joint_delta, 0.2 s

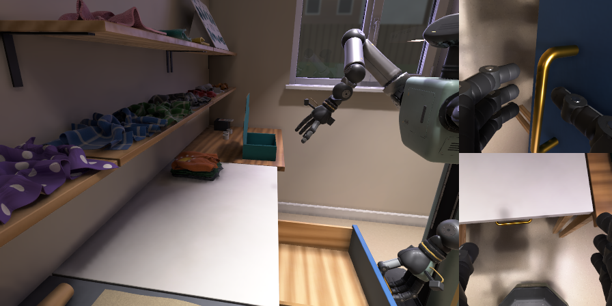R joints 136 20 -120 131 -63 -8 -75, 513 -84 973, 57 1 -82, 1 -100 0, 119, tips 0 -69 145, 23 67 147, 0 67 147, -23 67 147. L joints 40 94 -122 134 34 -35 -112, 284 395 663, 58 2 -82, 82 1 58, 32, tips 0 25 145, 23 -24 147, 0 -25 147, -23 -24 146. Torso joints 624. Base. Camera 633 1087 1268, 16 -93 -32, -98 -18 2

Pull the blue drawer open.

R500500500500500500499499t500501500i500499500m500499500r500499500 L503498505500493497504514t500514502i500500500m500499500r500499500 B500500500
